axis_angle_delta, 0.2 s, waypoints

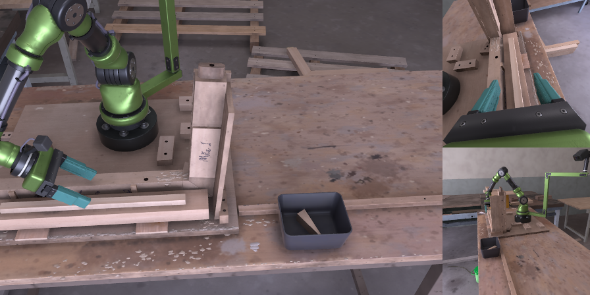R 186 -255 114, 55 55 -63, 70 -71 0, 71. Camera 838 -536 834, -49 54 -68, 75 66 -1

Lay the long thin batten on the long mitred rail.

position: -0.3 -1.2 4.1; rotation: 0.33 -0.03 0.94 0.4; gripper: 9.4
